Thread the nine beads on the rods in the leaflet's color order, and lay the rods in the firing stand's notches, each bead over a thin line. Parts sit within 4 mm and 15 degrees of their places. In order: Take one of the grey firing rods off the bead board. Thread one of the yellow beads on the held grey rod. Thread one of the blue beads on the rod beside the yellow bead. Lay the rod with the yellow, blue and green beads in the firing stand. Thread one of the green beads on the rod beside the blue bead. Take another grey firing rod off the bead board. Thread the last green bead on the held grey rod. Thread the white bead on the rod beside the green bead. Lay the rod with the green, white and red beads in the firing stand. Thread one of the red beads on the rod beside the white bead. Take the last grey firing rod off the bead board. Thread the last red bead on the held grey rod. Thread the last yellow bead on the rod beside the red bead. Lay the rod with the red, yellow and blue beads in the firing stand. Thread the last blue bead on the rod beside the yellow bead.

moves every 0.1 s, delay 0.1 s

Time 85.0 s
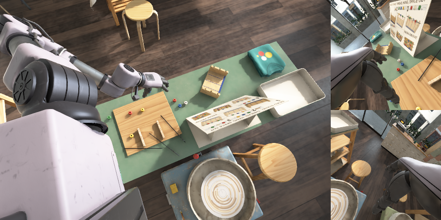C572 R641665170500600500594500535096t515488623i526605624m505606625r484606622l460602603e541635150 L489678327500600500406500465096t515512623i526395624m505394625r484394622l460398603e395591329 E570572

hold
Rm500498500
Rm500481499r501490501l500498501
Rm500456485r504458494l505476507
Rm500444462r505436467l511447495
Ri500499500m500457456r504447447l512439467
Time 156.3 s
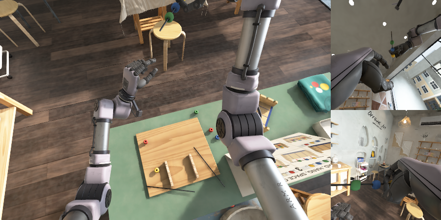C565 R508567365434575507453452574000t515539608i521551609m505544568r488541559l473539554e547597284 L488614349575491566516598495023t515480624i523427626m505456574r489460566l473462559e443645239 E500565

B505504509
L500500500 B505504508
B504503507
B504503506
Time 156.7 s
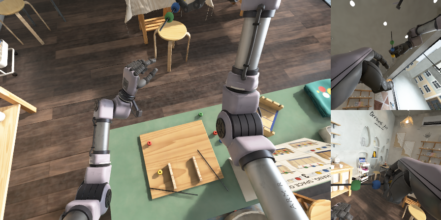C564 R507568365434575507453452574000t515539608i521551609m505544568r488541559l473539554e547599285 L487616350575491565516598495023t515480624i523427626m505456574r489460566l473462559e443646240 E500565

B503502505
B502502504
B502501503
hold
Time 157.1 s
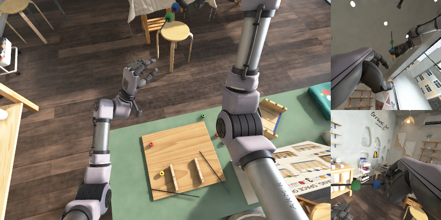C565 R507568368434575507454452575000t515539608i521551609m505544568r488541559l473539554e546598287 L487615353576491565516598494023t515480624i523427626m505456574r489460566l473462559e441645243 E500565

B501500501
B501502503
B504503506
B506504509
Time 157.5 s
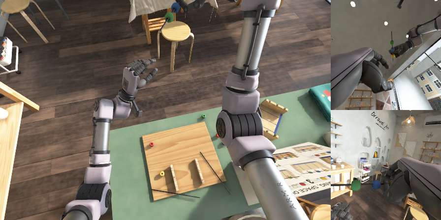C565 R506568368434575507454452574000t515539608i521551609m505544568r488541559l473539554e545598288 L486615353575491565516598494023t515480624i523427626m505456574r489460566l473462559e441645243 E500565

B506505511
B505505509
B503503505
hold
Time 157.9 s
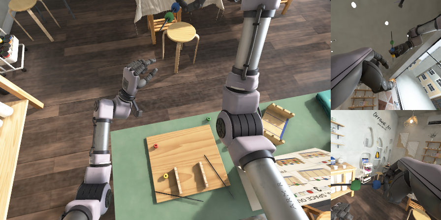C565 R506569365434575507453452574000t515539608i521551609m505544568r488541559l473539554e546599285 L486616350575491566516599495023t515480624i523427626m505456574r489460566l473462559e442646240 E500565

hold
hold
hold
hold
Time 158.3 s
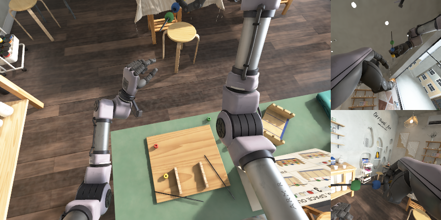C565 R507569365434575507453452574000t515539608i521551609m505544568r488541559l473539554e546599285 L487616350575491565516598495023t515480624i523427626m505456574r489460566l473462559e442646240 E500565

R501500499
R507503496500503500500
R515506493499507499500
R525510487499512498500
R533512484498516498500i500497499r500500501
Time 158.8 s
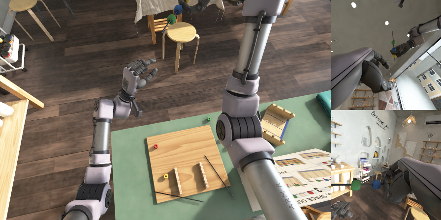C565 R511570363435575511458453577000t515539608i521551609m505544568r488541559l473539554e548605282 L487616349575491565516598494023t515480624i523427626m505456574r489460566l473462559e442646240 E500565

R538515481498518498500
R539516481498518497500m500500501l500500501
R539516481497519497500r500500501
R540517481497519497500
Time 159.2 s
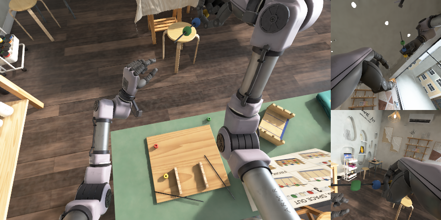C565 R525576357441577523475455586000t515539608i521551610m505544568r488541560l473539554e550614277 L487616350575491565516598494023t515480624i523427626m505456574r489460566l473462559e442646240 E500565

R538517482497519498500m500500501r500500501
R539517482496519498500r500500501l500500501
R538517482496519498500m500500501
R538518483496519498500
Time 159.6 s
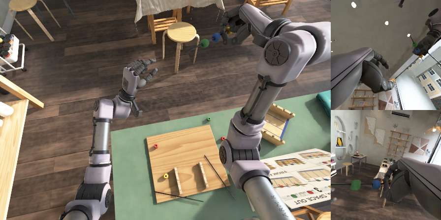C565 R544584349453581536502460592000t515539608i521551610m505544569r489541562l473539556e556626269 L487616349575491565516599494023t515480624i523427626m505456574r489460566l473462559e442646240 E500565

R538519484496519498500
R538519485496519498500
R537519485496520498500
R536520486495519499500
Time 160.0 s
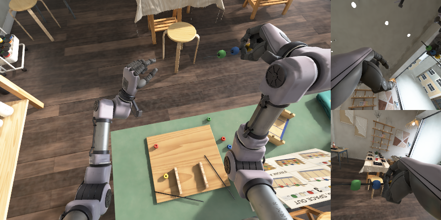C565 R560592342466583543526464590000t515539608i521551610m505544570r489541562l473539556e560633262 L487616350575491565516598494023t515480624i523427626m505456574r489460566l473462559e442646240 E500565

R535521487495519500500
R535521489495520499500
R533522490495519499500
R532524492495519500500
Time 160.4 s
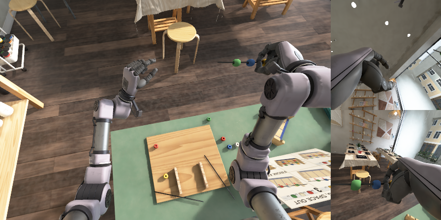C565 R575600337479587545551470581000t515539608i521551610m505544570r489541562l473539556e565637255 L487616350575491565516598494023t515480624i523427626m505456574r489460566l473462559e442646240 E500565

R530525496495519501500
R527528500494519501500
R521532508493518502500
R516537515493518503500
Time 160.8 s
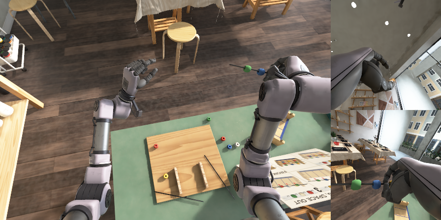C565 R586610336488589544569476569000t515539608i521551610m505544570r489541562l473539556e567640251 L487616350575491565516598494023t515480624i523427626m505456574r489460566l473462559e442646240 E500565

R512537516493518503500
R510536513493519503500
R511531508494518503500
R512529504495518504500
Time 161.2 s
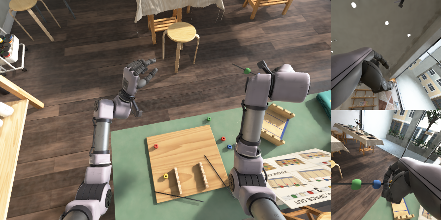C565 R593625341494593536585485550000t515539608i521551610m505544570r489541562l473539556e563640252 L487616350575491565516598494023t515480624i523427626m505456574r489460566l473462559e442646240 E500565

R513526500496518504500
R514526498496519504500
R515524497496519504500
R515523496496519504500
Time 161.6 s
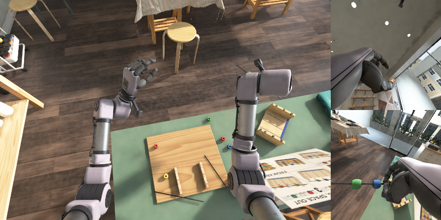C565 R598637341498595531596494527000t515539608i521551610m505544570r489541562l473539556e563639253 L487616350575491565516598494023t515480624i523427626m505456574r489460566l473462559e442646240 E500565

R515522494497518504500
R515521493497518505500
R516522492497519505500
R516520493498519505500t503506497
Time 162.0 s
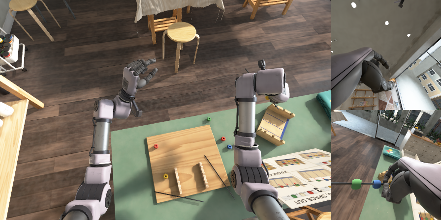C565 R606648338499596526600502496000t515539608i521551610m505544570r489541562l473539556e567637255 L487616349575491565516598494023t515480624i523427626m505456574r489460566l473462559e442646240 E500565

R516520492499518505500m500500499l500500499
R517520491499518505500t502506497r500500499
R517520490499519505500
R517519490499519505500
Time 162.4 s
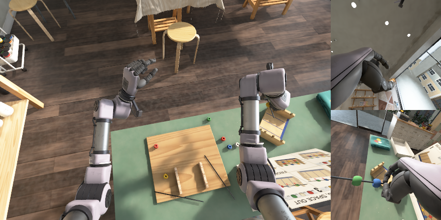C565 R613657335499597525595509469000t516539608i521551610m505544569r489541561l473539555e572635256 L487616349575491565516598494023t515480624i523427626m505456574r489460566l473462559e442646240 E500565

R516519490500518505500
R517519489500519505500
R517519489501519505500i500496498m500500501r500500501l500500501
R517518490501518505500
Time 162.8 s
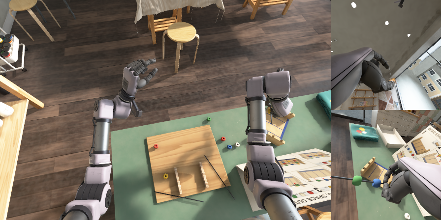C565 R620665330499597525582515444000t516539608i521551610m505544569r489541561l473539555e577634256 L487616349575491565516598494023t515480624i523427626m505456574r489460566l473462559e442646240 E500565

R517520489501518505500
R517521489502518505500
R516522490502517505500
R514524490502516504500
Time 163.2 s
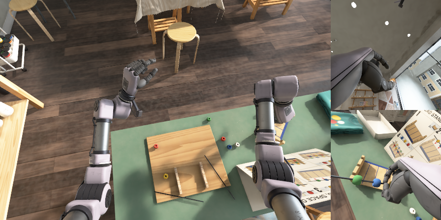C565 R626673327499596527566521428000t516539608i521551610m505544570r489541562l473539556e581632256 L487616350575491565516598494023t515480624i523427626m505456574r489460566l473462559e442646240 E500565

R510523493501511502500
R505521497501506501500
R501513499
hold
